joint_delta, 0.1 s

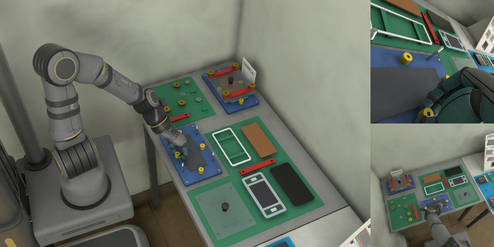R joints 79 -16 103 142 -40 33 112, 363 35 830, 0 -1 -100, 61 -79 0, 12, tips 12 25 105, 17 49 105, 3 50 105. Torso joints 475. Base. Camera 89 -765 1923, 23 62 -75, 94 -35 0

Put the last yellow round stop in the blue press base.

R362579336490431554497512t500492500i500511500m500509500
